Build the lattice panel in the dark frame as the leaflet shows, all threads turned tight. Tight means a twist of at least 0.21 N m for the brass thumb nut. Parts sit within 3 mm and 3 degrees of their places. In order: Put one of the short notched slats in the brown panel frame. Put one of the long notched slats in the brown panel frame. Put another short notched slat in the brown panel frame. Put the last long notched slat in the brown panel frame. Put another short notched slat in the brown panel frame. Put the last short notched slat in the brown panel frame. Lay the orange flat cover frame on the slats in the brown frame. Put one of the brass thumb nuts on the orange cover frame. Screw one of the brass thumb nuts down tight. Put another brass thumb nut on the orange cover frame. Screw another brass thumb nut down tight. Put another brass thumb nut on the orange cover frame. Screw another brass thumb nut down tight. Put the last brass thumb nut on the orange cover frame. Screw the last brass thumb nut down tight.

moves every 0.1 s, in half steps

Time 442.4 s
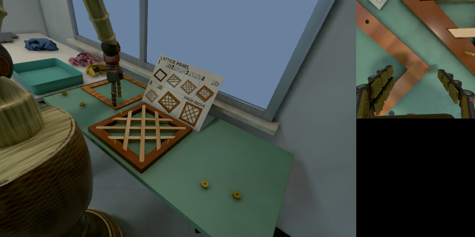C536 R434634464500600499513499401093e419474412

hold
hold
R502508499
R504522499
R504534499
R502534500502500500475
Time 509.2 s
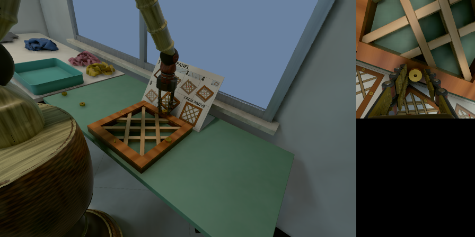C536 R502630446500600500403500525036e455479398

R500496500
hold
hold
hold
hold
R499496498500450500500
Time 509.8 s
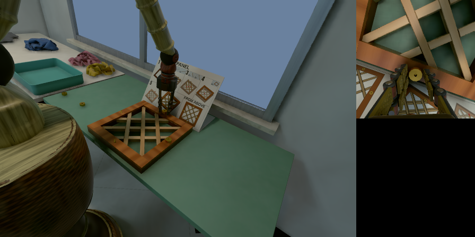C536 R502630446500600500403500524033e455479398

R499496498500400500500
R499496498500374500500
R499498498500372500500
R500498498500372500500
R500496498500372500500
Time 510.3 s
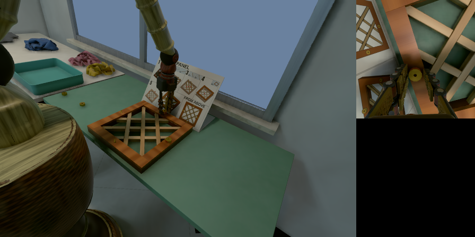C536 R502630445500600500427500431033e455479398

R500496500500372500500
R498496500500372500500
R498498500500374500500
R499496498500374500500
R499496498499372498500
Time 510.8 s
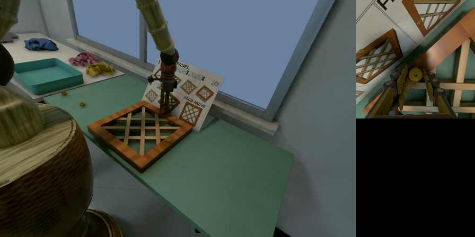C536 R502630446500600500530500405033e455479398

R499496498499372498500
R498498500500372500500
R500498498500372502500
R500496498500372500500
R499496498500372500500
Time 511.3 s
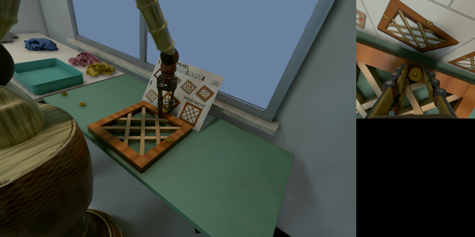C536 R502630446500600500599500486033e455479398

R498496500498372500500
R498496500498378500500
R498496500500406500500
R499498498500436500500
R499498498500454500500
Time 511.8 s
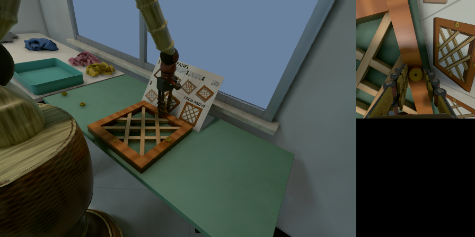C536 R502630446500600499572500569033e455479398

R499496498500458500500
R499496498500458500500
R499496498500454500500
R498498500500426500500
R500498500500394500500
